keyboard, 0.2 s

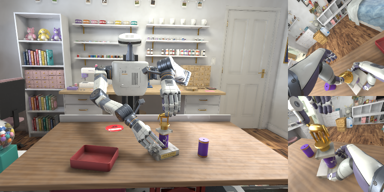R 75 381 767, 74 66 10, 17 -4 -99, 74, tips 15 2 125, 21 91 126, 4 92 125, -12 92 122, -28 94 107. L 99 219 736, 0 100 -4, -7 4 100, 71, tips 14 -4 124, 21 -90 126, 4 -90 126, -13 -91 121, -27 -91 108. Base. Camera 439, 0 21 98, 100 -2 0

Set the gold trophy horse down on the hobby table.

L> a1 f16 w17 i1
